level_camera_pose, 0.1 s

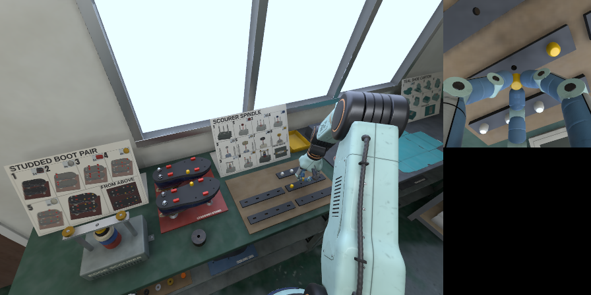R 384 704 546, 0 100 0, -77 0 64, 10, tips 0 -14 146, 11 6 146, -11 6 146. Base. Camera 767, 0 68 73, 100 0 0
R596676386500600500423500564010t500500500i500500500m500500500 B500500500

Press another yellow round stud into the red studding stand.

R588670384500600500425500566000t500509495i486493492m513492493
